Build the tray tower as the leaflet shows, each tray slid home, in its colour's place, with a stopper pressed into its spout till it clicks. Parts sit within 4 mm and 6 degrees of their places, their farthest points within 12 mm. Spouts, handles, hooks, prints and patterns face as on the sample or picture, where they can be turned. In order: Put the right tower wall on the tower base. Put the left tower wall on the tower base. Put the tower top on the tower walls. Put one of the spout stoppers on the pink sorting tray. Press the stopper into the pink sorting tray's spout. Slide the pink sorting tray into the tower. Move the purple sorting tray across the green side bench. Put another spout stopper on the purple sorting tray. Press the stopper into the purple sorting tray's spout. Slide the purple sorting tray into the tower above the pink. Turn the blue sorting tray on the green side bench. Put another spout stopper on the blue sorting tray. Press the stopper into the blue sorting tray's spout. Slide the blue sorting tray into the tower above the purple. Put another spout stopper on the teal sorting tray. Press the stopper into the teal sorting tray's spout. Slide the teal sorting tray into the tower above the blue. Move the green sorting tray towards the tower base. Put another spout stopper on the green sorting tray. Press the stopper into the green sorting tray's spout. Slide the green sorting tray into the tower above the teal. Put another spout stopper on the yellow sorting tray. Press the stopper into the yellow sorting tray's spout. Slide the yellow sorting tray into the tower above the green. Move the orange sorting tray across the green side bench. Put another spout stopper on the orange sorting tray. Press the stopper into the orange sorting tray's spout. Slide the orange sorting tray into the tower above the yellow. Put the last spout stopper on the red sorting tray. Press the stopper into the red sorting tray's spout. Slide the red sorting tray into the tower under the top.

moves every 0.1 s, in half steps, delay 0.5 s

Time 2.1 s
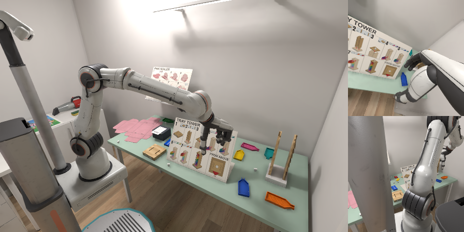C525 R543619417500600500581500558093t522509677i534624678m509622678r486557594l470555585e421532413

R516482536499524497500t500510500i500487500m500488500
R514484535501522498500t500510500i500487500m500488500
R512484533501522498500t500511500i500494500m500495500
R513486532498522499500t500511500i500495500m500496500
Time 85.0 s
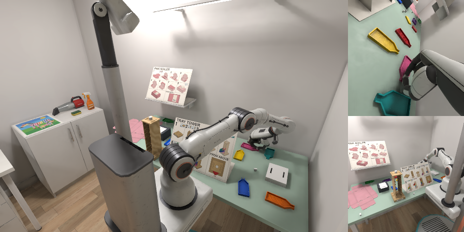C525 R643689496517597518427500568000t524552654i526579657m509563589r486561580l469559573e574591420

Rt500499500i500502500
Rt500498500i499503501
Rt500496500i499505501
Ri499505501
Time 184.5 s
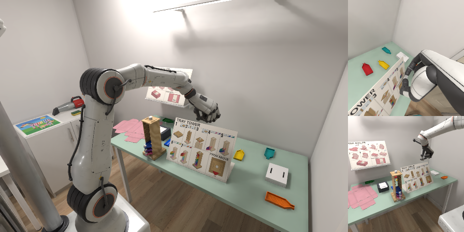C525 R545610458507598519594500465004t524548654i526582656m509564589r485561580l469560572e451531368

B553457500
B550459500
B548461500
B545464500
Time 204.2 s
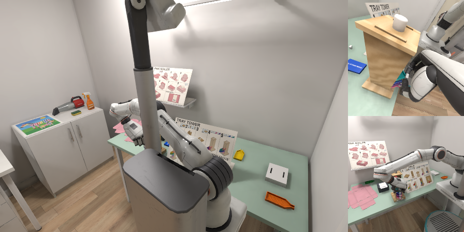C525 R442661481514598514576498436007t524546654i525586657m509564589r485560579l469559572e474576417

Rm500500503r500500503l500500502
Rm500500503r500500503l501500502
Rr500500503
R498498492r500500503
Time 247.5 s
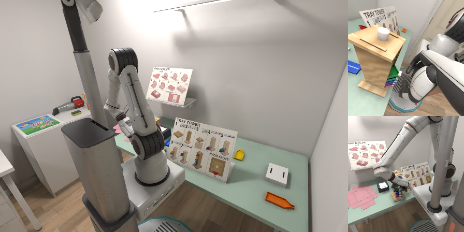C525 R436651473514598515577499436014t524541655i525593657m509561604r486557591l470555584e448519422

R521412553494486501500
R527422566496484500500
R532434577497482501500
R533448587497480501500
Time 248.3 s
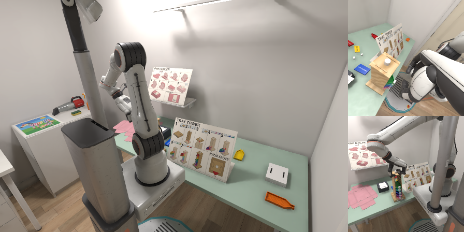C525 R438615484506599511587500450015t524541655i525593657m509561605r486557594l469555584e459515412

R549528592500472500500
R550542586500472500500
R552552575500474500500
R555560567500476500500
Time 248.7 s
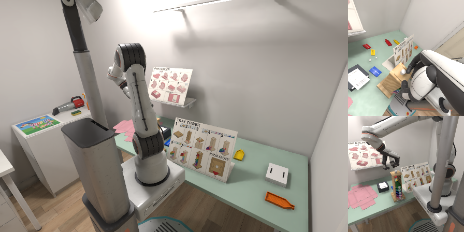C525 R445608505502600507594500467015t524541655i525593657m509561605r486557594l469555584e457517420

R558568558500478500500
R560576547500480500500
R562578536500482500500
R564580526498484499500
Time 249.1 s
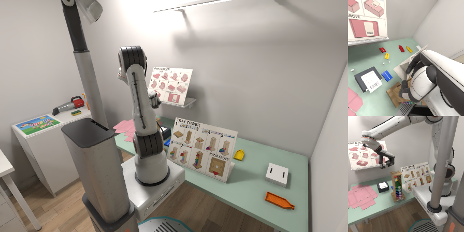C525 R454615522501600505599500484015t524541655i525593657m509561605r486557594l469555584e456519428

R567584518498486499500
R565584513500490500500
R567584506501492498500
R568582500
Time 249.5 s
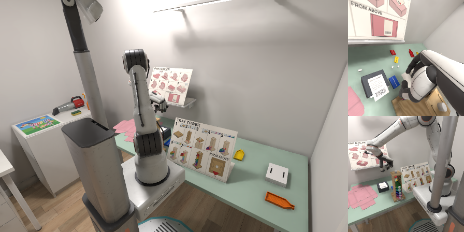C525 R467632536500600502600500503015t524541655i525593657m509561605r486557594l469555584e458524439

R569584496
R567582495
R565580494
R564574493
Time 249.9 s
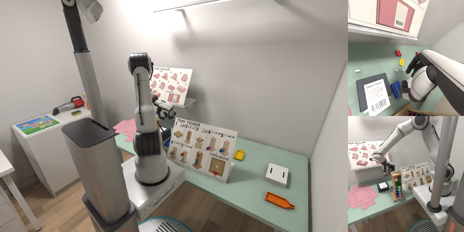C525 R481650540500600499599501512015t524541655i525593657m509561605r486557594l469555584e461528448

R554564493
R539548494
R524526496
R512510496
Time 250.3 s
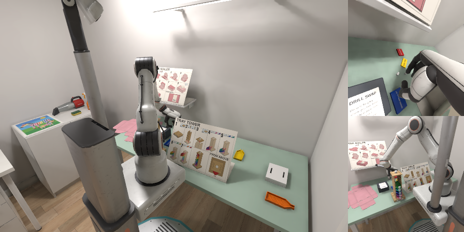C525 R495669540500600499599500513015t524541655i525593657m509561605r486557594l469555584e466534457

hold
R502498497500500500500
hold
hold
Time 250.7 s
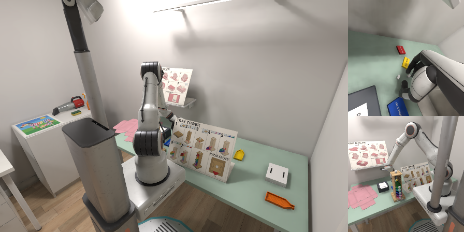C525 R504680540500600499599500513015t524541655i525593657m509561605r486557594l469555584e470539462

hold
R499498497
R498498496
hold
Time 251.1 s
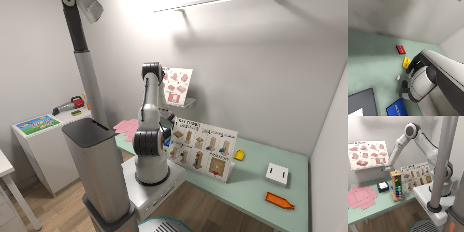C525 R506682539500600500599500513015t524541655i525593657m509561605r486557594l469555584e470539463

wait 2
R500510504
R498524511502502501500t500502500i500498500
R497530512t500502499i500497499r500500499
R498524511t500501500i500498500r499500500
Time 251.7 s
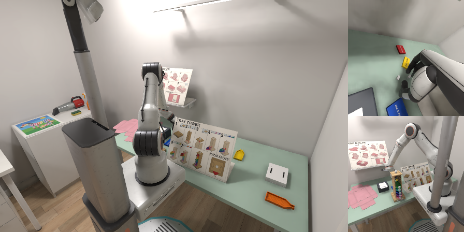C525 R506682539500600500599500513015t524541655i525593657m509561605r486557594l469555584e470539462

R499520506t500501499i500498499r500500499
R498514503t500501500i500498500r500500501
R499508502t500503500i500495500
R500502500t500503501
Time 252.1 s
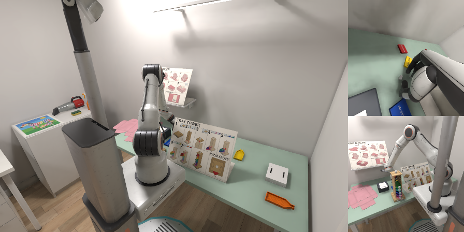C525 R505686541500600500599500512013t524542655i525592657m509561605r486557594l469555584e470541465

Rt500504500i501495500
Rt500503500i501495500
Rt500503500i501495500
Rt500499500i500499500r500500499
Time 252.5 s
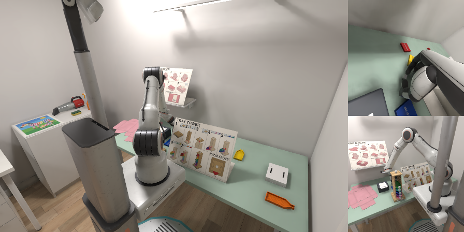C525 R505690543500600500599500512010t524544654i525589657m509561605r486557594l469555584e470546468

R500496496t500501498i500498498m500500499r500500498l501500499
R500480496t501504498i501496497m500500496r500500496l501501496
R505458496t501506497i501495497m500500495r500500496
R515434491t501505498m500500495r500500496l501501496
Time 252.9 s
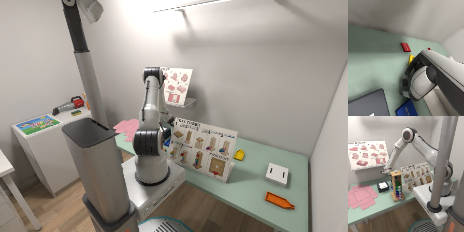C525 R505690543500600500599500512004t524547655i526584657m509561605r486557594l469555584e470546468

R527418484t501506498i501494498m500500495r500500496l501501497
R534408479m500500496r500500496l501501497
R536404480m500500496r500501496l500501497
R534410479500496500500m500500496r500501496l500501497
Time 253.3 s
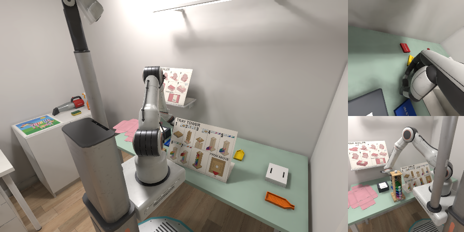C525 R505686543500600500599500512003t524548654i526583656m509562601r486557590l470556581e470543466

R529420480498490499500m500500496r500501496l500501497
R525434483498482499500m500501496r499501496l500501497
R523440486498474499500
R524440484498466499500m500502498r499502498
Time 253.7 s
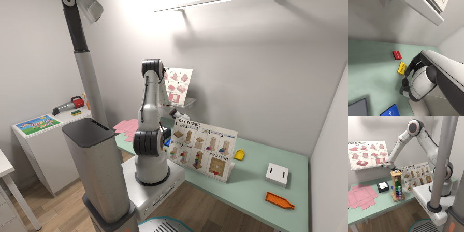C525 R511670540500600501599500512002t525548654i526582656m509562596r486557586l470557577e472535457

R524438484497464501500
R526436485497464501500
R527438486500464500500r500502499l500500499
R528440485500464500500
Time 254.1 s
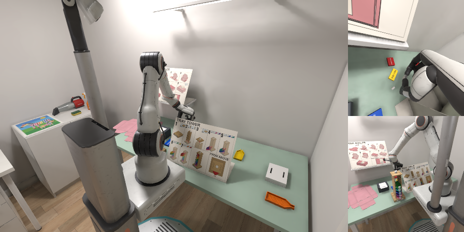C525 R518652536500600500597500526003t525548654i526582656m509563590r486558581l469559573e474524441

R528444485498466499500
R528448489498468499500
R525454490498470499500
R525462490500472500500
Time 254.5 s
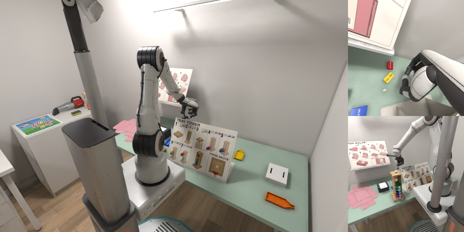C525 R524638533501600499585500552004t525548654i526582656m509564589r486560580l469559572e475519428

R527464491500474500500
R527470491498476499500
R527474491498476499500
R529476492500478500500
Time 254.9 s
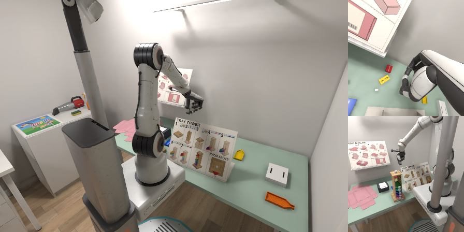C525 R529628531502600498572500569004t525548654i526582656m509564589r486561579l469559572e475517420

R530480493500478500500
R532484494500476500500
R533490492500476500500
R538498493500476500500
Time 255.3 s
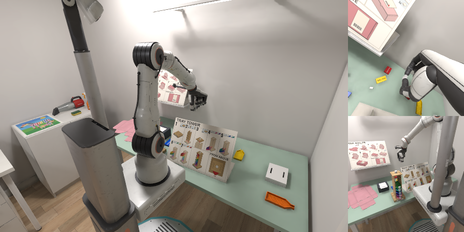C525 R536621530503600497555500584004t525548654i526582656m509564589r486561579l469559572e476516416

R538506493500474500500
R539514494502472501500
R538522493502472501500
R538532493500470500500
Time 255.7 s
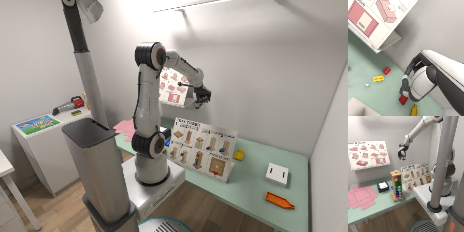C525 R543617529504600498539500592004t525548654i526582656m509564589r486561579l469559572e478516417

R533540492500466500500
R530546490502464501500
R527550491502462501500
R524552492501462503500
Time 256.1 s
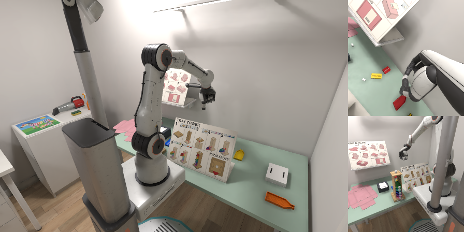C525 R550619528504600499522500597004t525548654i526582656m509564589r486561579l469559572e483517420

R521556489501464503500
R516558489501464503500
R514558490499462502500
R512560489499462502500
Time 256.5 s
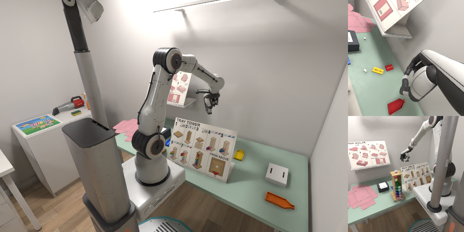C525 R558630527504600500492500600004t525548654i526582656m509564589r486561579l469559572e496523428

R509562489499464502500
R507562488499464502500
R505562489499464502500
R504564490499464502500
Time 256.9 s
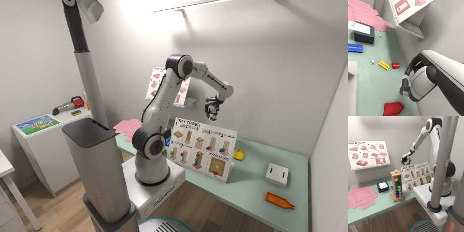C525 R562643525502600500464501593004t525548654i526582656m509564589r486561579l469559572e508531435

R503566492499464502500
R504562498499466502500
R503556502499468502500
R504540505500476500500
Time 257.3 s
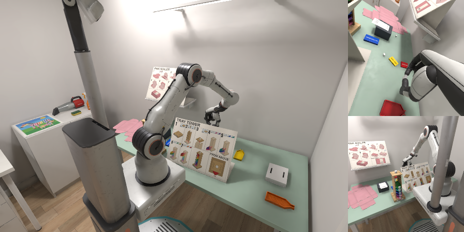C525 R564657523501600500440501580004t525548654i526582656m509564589r486561579l469559572e518542442

R506526506500484500500
R502510504
R500502500
hold
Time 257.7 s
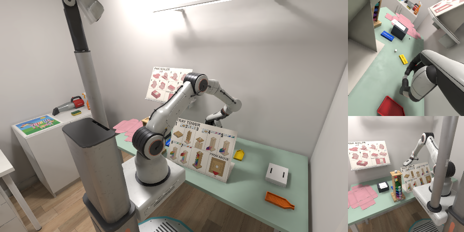C525 R565671522500600500421500561004t525548654i526582656m509564589r486561579l469559572e525556449

hold
B500497500
B501488500
B503474500
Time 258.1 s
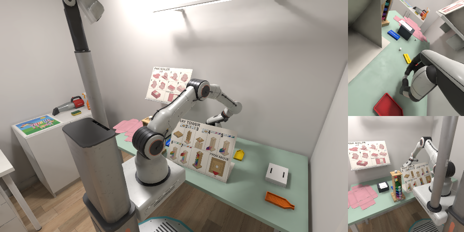C525 R565675524500600500416500555004t525548654i526582656m509564589r486561579l469559572e527561451

B505461500
B505450500
B506444500
B506441500
B506441500
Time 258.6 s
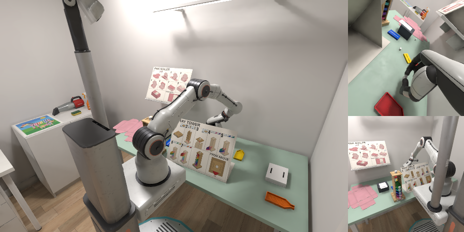C525 R568675522500600499417501555004t525548654i526582656m509564589r486561579l469559572e532560448

B506443500
B506450500
B505459500
B503470500
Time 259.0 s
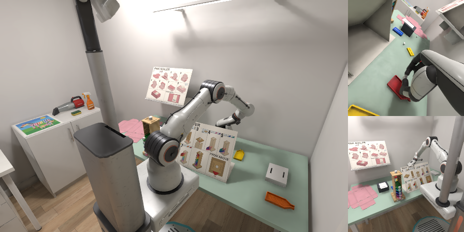C525 R584675510500600500417500555004t525548654i526582656m509564589r486561579l469559572e546560438

B501483500
hold
R494498501499498497500
hold
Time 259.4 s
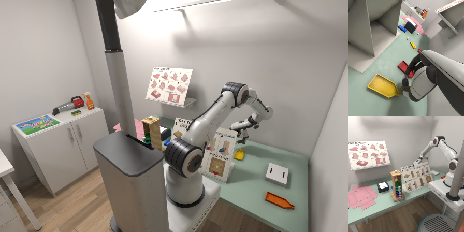C525 R607675495500600500417500555004t525548654i526582656m509564589r486561579l469559572e570560421

hold
hold
R500514500
R501528503500502500500
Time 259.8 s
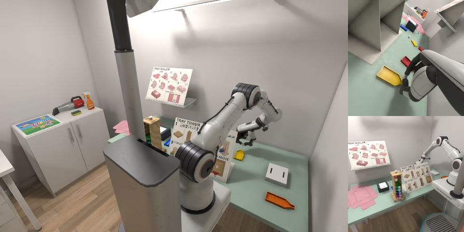C525 R612675491500600500417500555004t525548654i526582656m509564589r486561579l469559572e573560419

R500536504
R500536504500502500500
R501536503501502498500
R502532504503502499500
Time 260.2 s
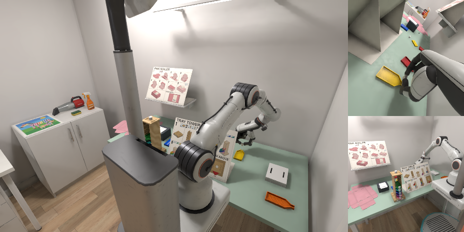C525 R611675491501600500416501555004t525548654i526582656m509564589r486561579l469559572e573561419

R505522508
R509512513
R508502514
R506500513
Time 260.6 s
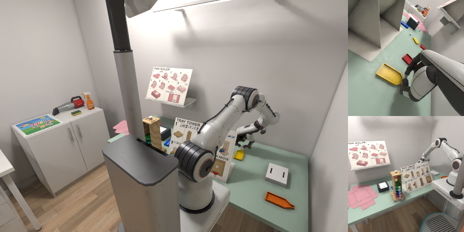C525 R612684493500600499417501556004t525548654i526582656m509564589r486561579l469559572e575566421

R505502508t502506498i500494498
R502506501t501505498i500496498
R499506497t500502499i500499499
R499504497t500499500i501500500
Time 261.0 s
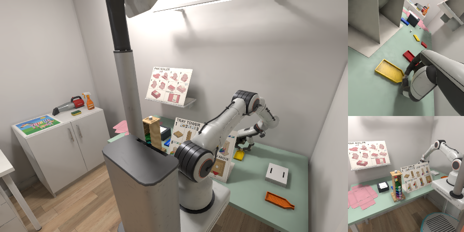C525 R613688495500600500417500556004t525548654i526582656m509564589r486561579l469559572e576571423

R498502499t500498500i501501500
Ri500502500
Rt500498500i500503500
Rt500497500i500503500
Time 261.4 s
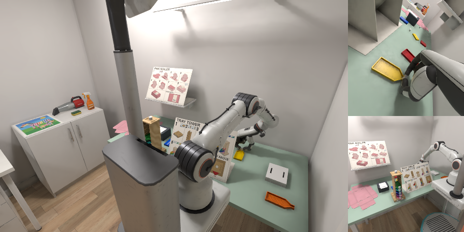C525 R614689497500600500417500556004t525548654i526582656m509564589r486561579l469559572e577573423

Ri499503500m500499503r500499502l500499502
Rt499500500m500499508r500498506l501498505
Ri499502500m500499508r500495507l501497508
Rt500501501m500500509r500498508l501499505
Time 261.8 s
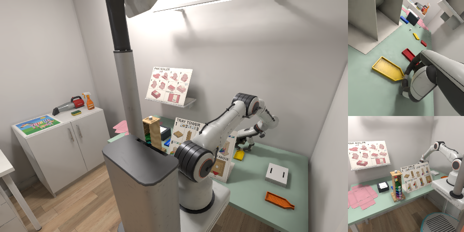C525 R614690497500600500417500556007t525546654i526585656m509564589r486561579l469559572e577573423

Rm500499508r500500505l500500504
R498498499m500499505r500501505l501500502
Rm500500503r500500503l501500502
Rr500500503l501500502
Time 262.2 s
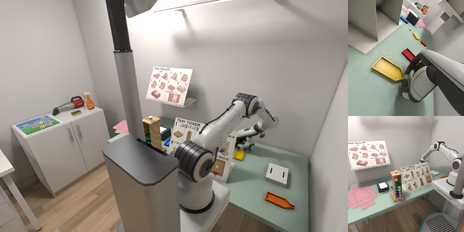C525 R614690497500600500417500556010t525543654i525588657m509563593r486560582l469558574e577573423

Rr500499502l500500502
hold
R499490497l500499501
R500474496l501499501
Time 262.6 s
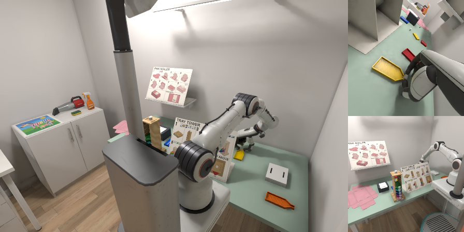C525 R614690497500600500417500556010t525544655i525589657m509562604r486558590l469556581e577573423

R500468496500498500500t500505500i501495500
R500480496
Ri500495500
Rt500503500i500495500
R499500497500498500500i500495500
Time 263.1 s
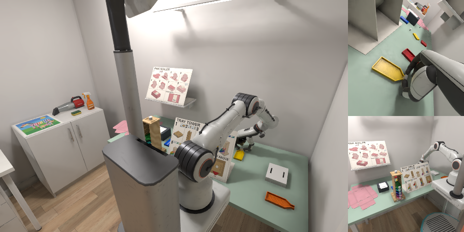C525 R614689497500600500417500556010t525544655i525589657m509562605r486557594l469556584e576572423

R499500497t500503500i501495500
R499502497t500504500i501495500
R498504499t500504500i501495500
R498508499t500504500i500495500
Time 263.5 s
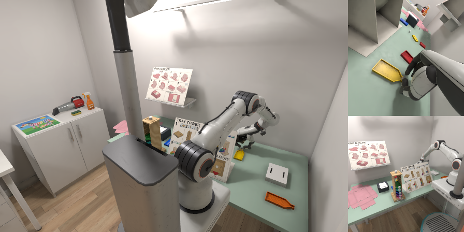C525 R614685496500600500417500556002t525549655i526584657m509562605r486557594l470555584e576571422

R498512499t500504500
R499516497t500505499
R499524497t501505497i501495498r500501499
R499530497t502515491i503485491m500500496r500501496l500501497
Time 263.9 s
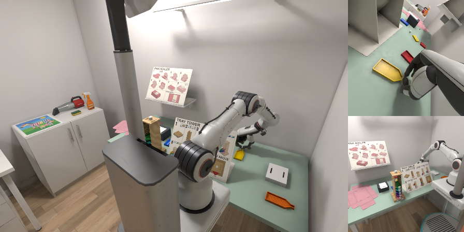C525 R614686496500600500416500555000t525553655i527577657m509562605r486557594l470555584e576571423

R499536494t504525484i505476484r500500496l501500496
R500534493t504528483i505475483m500500495r500500496l501501496
Rt504527485m500500495r500500496l501501496
Ri505475485r500500496
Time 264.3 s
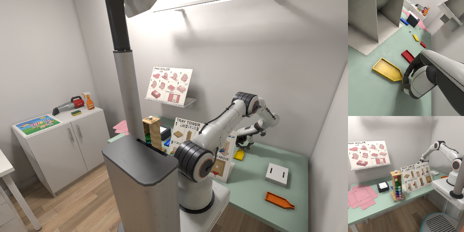C525 R614687496500600501416500555000t524557654i527574656m509562605r486557594l470555584e577573423

Rm500500496r500501496l500501497
Rm500500496r500501496l500501497
R500522493t504524487i504478487m500500496r499501496l500501497
R500500493t503520490i503481490m500500496r499501496l500501497
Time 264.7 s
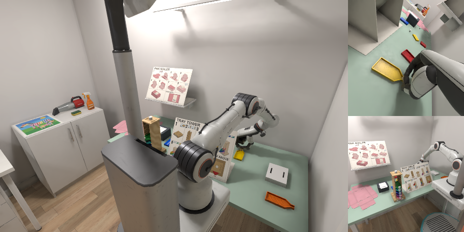C525 R614688497500600501417500555000t525558652i528572653m509562600r486557589l470556580e577573423

R500490493497500501500t503517492i503484492m500500498r500500499l500500499
R499488494493500503500t501504496i500498497m500499505r500499503l501498503
R498488499491500506500t500490502i498514501m500497508r500499509l501498505
R500492500491500506500t500484503i497519502m499500510r500499507l501498509
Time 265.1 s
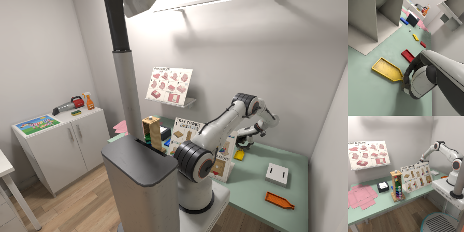C525 R614688497500600500417500555000t525558652i527572653m509562594r486558584l470558575e577573423

R500496500490500505500t500486502m499501507l500499507
R498500499490500505500m499502505r500500503l500499505
R500506500491500506500i500501500m500501503r500500503l500500502
R500510500491500506500r500500503
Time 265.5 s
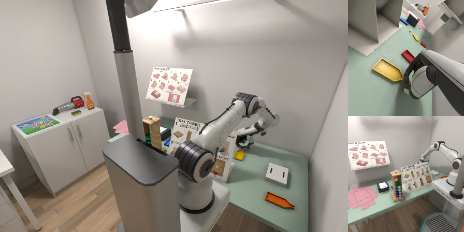C525 R614686496499600497417501555000t524557653i527574654m510561595r486557584l470557576e577575424

R500514500492500505500m500500501
R500520500
R498522499
R500518500
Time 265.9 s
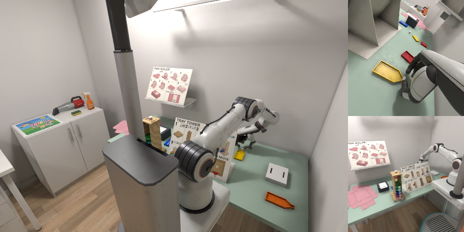C525 R614686496494599489416501555013t524542655i524591657m509562604r486557591l470555584e578582426

R500512500t500505500i500495500
hold
R499500497i501495500
Rt500502500i501495500
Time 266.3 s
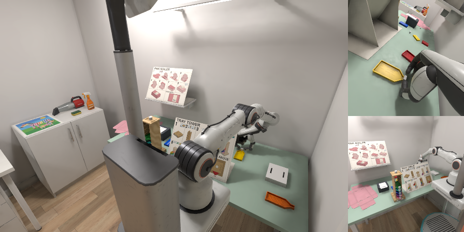C525 R614690496491598485416500555013t524542654i525591657m509562605r486557593l470555585e579589427

Rt500502500i501495500
Rt500503500i500495500
Rt500501499i500497498r500501500
R498488499t501506496i501493495m500500497r500501497l501501497
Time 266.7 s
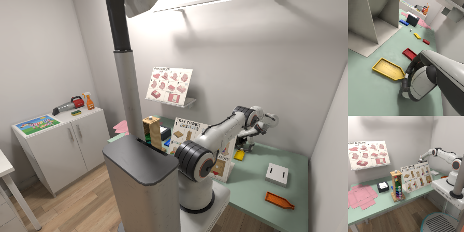C525 R614692496491598485416501555007t524546654i525588657m509562605r486557593l470555585e579591427

R498470499t501512494i502488493m500500495r500500496l501501496
R498444499500508500500t501513494i502487493r500500496
R498422499500520500500t501513495i502486494m500500495r500500496l501501496
R494404499500530500500m500500496r500500496
